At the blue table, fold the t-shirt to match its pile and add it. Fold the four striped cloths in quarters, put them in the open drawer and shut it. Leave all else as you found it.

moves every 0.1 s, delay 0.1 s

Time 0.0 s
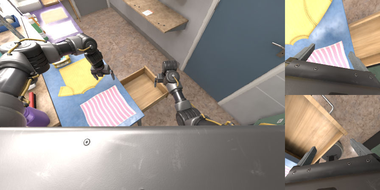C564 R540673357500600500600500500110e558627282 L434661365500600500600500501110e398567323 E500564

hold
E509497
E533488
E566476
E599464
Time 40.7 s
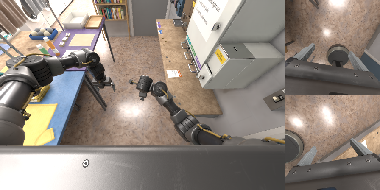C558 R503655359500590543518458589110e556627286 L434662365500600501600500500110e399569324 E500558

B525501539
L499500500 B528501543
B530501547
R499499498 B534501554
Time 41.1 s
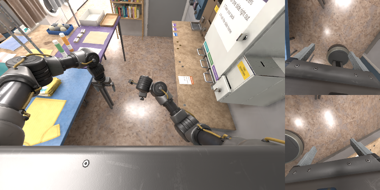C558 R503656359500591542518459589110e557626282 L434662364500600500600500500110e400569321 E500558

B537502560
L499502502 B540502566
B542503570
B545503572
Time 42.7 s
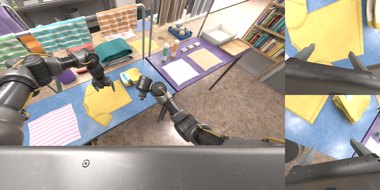C558 R503656358500591542518459589110e557626280 L433662363500600500600500500110e401569322 E500558

B546504573
B544504570
B541504566
B538503561
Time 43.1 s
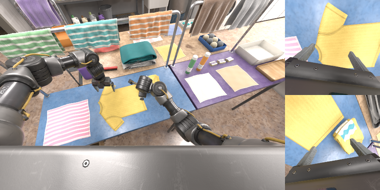C558 R503656358500591542518459589110e557626281 L434662363500600500600500500110e401569321 E500558

B535503553
R501499498 B533503550
R501499499 L501499499 B529502544
L501500500 B525502536
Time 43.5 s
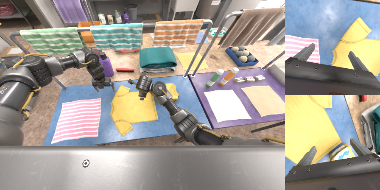C558 R503656358500591542518459589110e557626282 L434662363500600500600500500110e400569321 E500558

R501499499 B522502530
L501499499 B518501525
B514501519
B510501514
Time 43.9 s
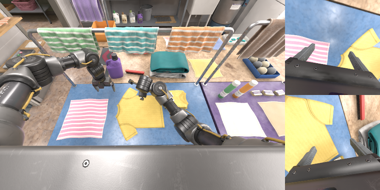C558 R503656358500591542517459589110e556626284 L434663363500600500600500500110e399569321 E500558

R502500499 L502499499 B507501510
hold
hold
hold
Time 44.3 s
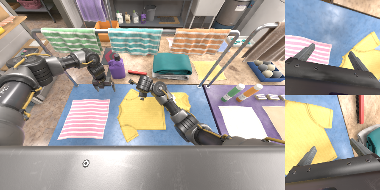C558 R504656358500591542518459589110e556626285 L434663363500600500600500500110e399569321 E500558

hold
L499500500
R499500500
hold
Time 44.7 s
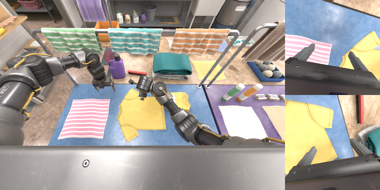C558 R504656359500591542518458589110e556626285 L434662364500600500600500500110e399569322 E500558

hold
hold
B500500500
R497498502501499501500
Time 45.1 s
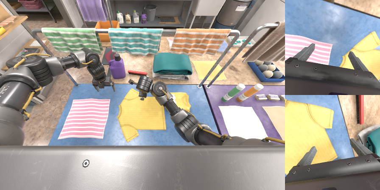C558 R504656359500591542518458589110e556626285 L434662364500600500600500500110e399569322 E500558

R490494507504498502500
R481488512508495504500
R472482515511492506500e509487522
R465479515512488508500e511481529
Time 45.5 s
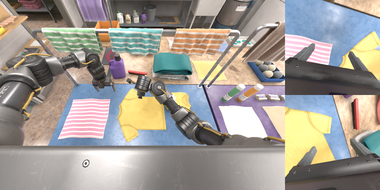C558 R498653362494587549515452587110e557625288 L434662364500600500600500500110e399569322 E500558

R460480511511485509500e513476534
R460485504509482509500e516471537
R466493495504481508500e519466539
R480505487497481506500e521460538
